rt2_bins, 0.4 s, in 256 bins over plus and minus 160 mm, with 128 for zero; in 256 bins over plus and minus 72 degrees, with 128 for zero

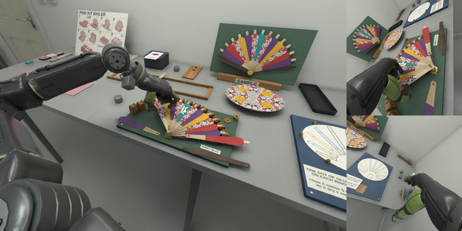R 440 -385 1163, 0 0 -100, 100 0 0, 96, tips 15 -12 123, 21 106 124, 4 106 125, -13 107 122, -28 104 102. L 419 327 917, 5 -3 -100, -79 61 -6, 21, tips 17 -22 107, 17 -72 108, 7 -43 74, -10 -40 66, -21 -39 59. Base. Head 35 40. Camera 90 49 1251, 63 44 -64, 58 -82 0

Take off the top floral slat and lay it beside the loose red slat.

0 128 128 128 128 128 128 0 128 128 128 128 128 128 128 128 128 128 128 128 128 128 128 128 128 119 129 129 127 199 128 128 128 128 128 128 128 128 128 128 128 128 128 128 128 128 128 128 128 128
